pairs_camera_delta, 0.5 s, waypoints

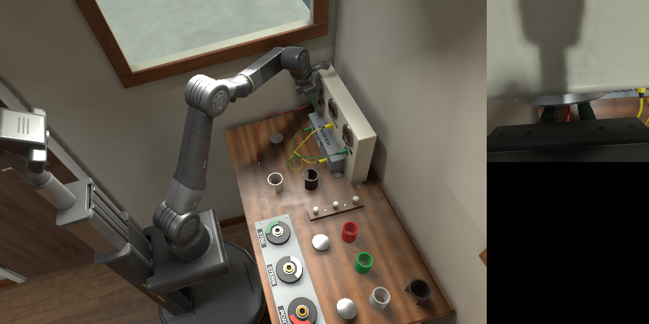R 274 -239 1307, 43 50 75, 20 76 -62, 27. Camera 1940, -16 -60 -79

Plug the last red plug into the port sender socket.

position x=-69 y=+1 z=-47 rotation rx=+1.3 ry=+11.1 rz=+22.9
